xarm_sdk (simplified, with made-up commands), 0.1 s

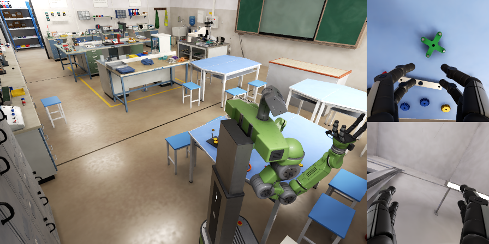R 325 -239 763, -8 -8 99, -99 -8 -9, 126, tips 18 -74 147, 18 74 147, -18 74 147, -18 -74 147. L 490 399 106, -1 0 -100, 89 46 -1, 52, tips 18 34 147, 18 -34 146, -18 -33 147, -18 33 147. Base. Camera -582 -866 1233, 17 84 -51, 98 -19 0
right.set_servo_cartesian([325.2, -239.1, 763.1, -5.3, -4.4, 94.9])
right.set_gripper_position(850)
right.move_thumb(18.4, -73.9, 146.6)
right.move_index(18.4, 73.8, 146.7)
right.move_middle(-18.4, 73.8, 146.7)
right.move_ring(-18.4, -73.8, 146.7)
left.set_servo_cartesian([489.7, 399.2, 106.1, -179.3, -0.5, 117.2])
left.set_gripper_position(347)
left.move_thumb(18.4, 33.6, 146.8)
left.move_index(18.4, -33.9, 146.4)
left.move_middle(-18.4, -33.2, 146.6)
left.move_ring(-18.4, 33.3, 146.5)
base.move(0.0, 0.0, 0.0)

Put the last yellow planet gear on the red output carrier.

right.set_servo_cartesian([325.4, -238.9, 763.1, -5.4, -4.4, 94.9])
right.move_thumb(18.4, -73.8, 146.7)
right.move_index(18.4, 73.6, 146.7)
right.move_middle(-18.4, 73.6, 146.7)
right.move_ring(-18.4, -73.6, 146.7)
left.set_servo_cartesian([530.5, 368.3, 102.2, -179.7, -0.2, 100.2])
left.move_thumb(18.4, 32.9, 146.8)
left.move_index(18.4, -34.1, 146.8)
left.move_middle(-18.4, -33.4, 146.6)
left.move_ring(-18.4, 33.5, 146.5)
